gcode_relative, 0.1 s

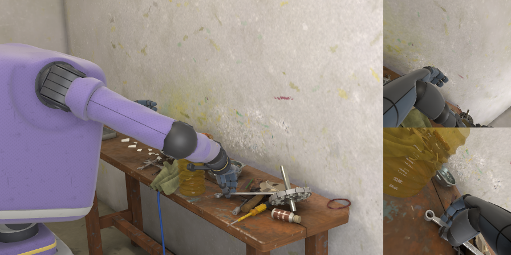R 607 -229 640, 14 -5 -99, 84 54 9, 6, tips 17 28 105, 26 50 106, 7 50 106. L 522 164 848, 7 -100 1, -100 -7 -2, 83, tips 17 11 104, 26 -92 107, 7 -92 107. Camera -434 -1761 1369, 50 83 -27, 85 -53 -6

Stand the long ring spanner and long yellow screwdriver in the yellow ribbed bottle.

T1 G91 G1 X-0.1 Y0.2 Z4.3 A1.1 B0.6 C0.0 S0.0
